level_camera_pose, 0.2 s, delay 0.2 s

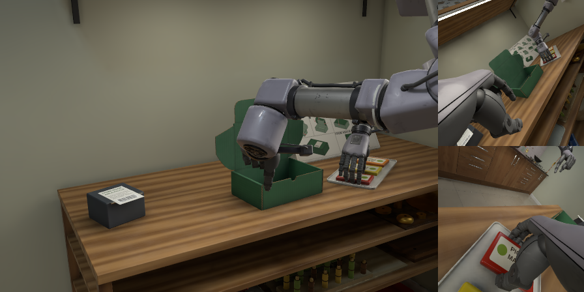R 454 506 1394, 0 100 0, -50 0 -86, 71, tips 15 6 124, 25 91 125, 5 91 125, -15 91 121, -36 86 109. L 98 328 910, 3 93 37, -8 37 -92, 21, tips 15 -21 124, 23 -72 125, 5 -44 74, -11 -40 66, -27 -38 59. Base. Camera 525, -1 27 96, 100 3 0
R613626599500600500450500414071t500500500i500500500m500500500r500500500l500500500 L524582477503593537492537408021t500500500i500500500m500500500r500500500l500500500 B500500500

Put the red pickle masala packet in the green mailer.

R613621599500600500450500413056t500515500i499491501m500495500r500498500 Lm500500499
